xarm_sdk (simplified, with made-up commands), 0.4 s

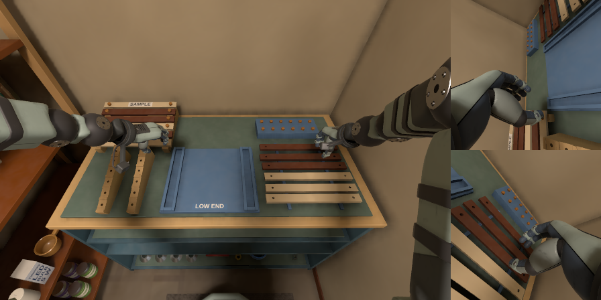R 560 -311 182, 1 0 -100, 100 1 1, 32, tips 13 17 105, 20 62 105, 5 62 105, -8 33 55. L 546 212 214, 28 9 -95, -61 79 -11, 39, tips 13 -14 104, 18 -66 105, 4 -66 105, -10 -66 102. Base. Head 0 49. Camera 133 0 671, 66 0 -75, 0 -100 0
right.set_servo_cartesian([560.5, -311.2, 181.8, 179.5, -0.3, 90.4])
right.set_gripper_position(339)
right.move_thumb(12.7, 16.9, 104.7)
right.move_index(19.8, 61.7, 105.2)
right.move_middle(5.1, 61.6, 105.2)
right.move_ring(-8.2, 33.3, 55.3)
left.set_servo_cartesian([546.5, 211.7, 214.1, -173.7, 16.3, -140.6])
left.set_gripper_position(412)
left.move_thumb(12.9, -14.2, 104.2)
left.move_index(17.6, -65.7, 105.4)
left.move_middle(3.5, -66.1, 105.1)
left.move_ring(-10.4, -66.4, 102.2)
base.move(0.0, 0.0, 0.0)
head.move(0.0, 48.8)

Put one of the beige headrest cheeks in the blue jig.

right.set_servo_cartesian([560.2, -310.8, 182.1, 179.6, -0.3, 90.4])
right.set_gripper_position(346)
right.move_thumb(12.8, 16.3, 104.8)
right.move_index(19.7, 62.2, 104.6)
right.move_middle(5.1, 61.9, 105.3)
right.move_ring(-8.2, 33.1, 55.3)
left.set_servo_cartesian([547.8, 253.2, 179.1, -174.7, 21.6, -156.6])
left.set_gripper_position(426)
left.move_thumb(13.0, -13.2, 104.4)
left.move_index(17.6, -65.7, 105.2)
left.move_middle(3.5, -66.3, 105.3)
left.move_ring(-10.4, -66.2, 102.2)
head.move(-0.1, 48.6)
